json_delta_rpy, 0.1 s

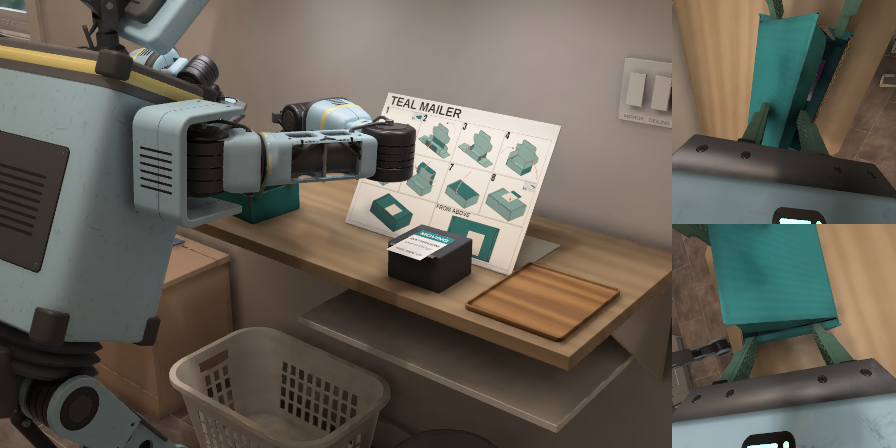R 497 -34 75, 12 52 -85, 97 -23 0, 76. L 504 85 127, 37 -9 -93, -91 19 -38, 39. Base. Camera -896 -1200 738, 75 54 -38, 58 -82 -2

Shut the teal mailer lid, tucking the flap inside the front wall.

{"right": {"grip": 0.70}, "left": {"position": {"x": -3.0, "y": 0.4, "z": -6.8}, "rotation": {"roll": -0.8, "pitch": -3.7, "yaw": 0.0}, "grip": 0.35}}
